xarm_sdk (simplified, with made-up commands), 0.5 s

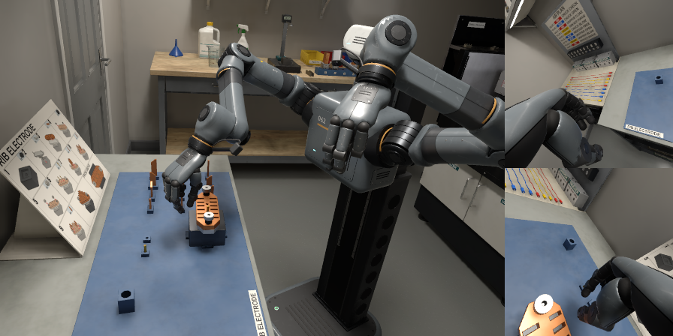R 639 42 135, -4 -2 -100, 98 19 -5, 6, tips 17 31 124, 25 62 125, 6 44 75, -13 40 66. L 473 355 375, -1 0 -100, -88 -47 1, 35, tips 17 -21 124, 26 -72 125, 6 -72 124, -13 -40 67. Base. Camera 939 779 650, -49 -74 -45, -85 51 9
right.set_servo_cartesian([639.2, 41.6, 135.4, -177.4, 0.5, 100.8])
right.set_gripper_position(50)
right.move_thumb(16.7, 30.7, 123.8)
right.move_index(24.8, 61.6, 124.7)
right.move_middle(5.6, 44.1, 74.7)
right.move_ring(-13.1, 40.1, 66.4)
left.set_servo_cartesian([473.1, 354.9, 375.3, 179.7, 0.5, -62.0])
left.set_gripper_position(306)
left.move_thumb(17.0, -20.9, 123.5)
left.move_index(25.8, -72.0, 124.7)
left.move_middle(5.6, -72.0, 124.3)
left.move_ring(-13.1, -40.5, 66.6)
base.move(0.0, 0.0, 0.0)

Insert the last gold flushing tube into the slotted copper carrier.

right.set_servo_cartesian([736.2, 35.5, 81.0, -179.5, -0.2, 100.4])
right.set_gripper_position(54)
right.move_thumb(16.9, 30.8, 123.8)
right.move_index(25.1, 61.5, 124.7)
right.move_middle(5.6, 44.2, 74.3)
right.move_ring(-13.1, 40.2, 66.5)
left.set_servo_cartesian([473.6, 354.9, 375.2, 179.7, 0.5, -62.0])
left.set_gripper_position(308)
left.move_thumb(16.6, -20.7, 123.5)
left.move_index(26.2, -72.0, 124.8)
left.move_middle(5.6, -72.4, 124.3)
left.move_ring(-13.3, -40.4, 66.7)
base.move(0.0, 0.1, 0.0)
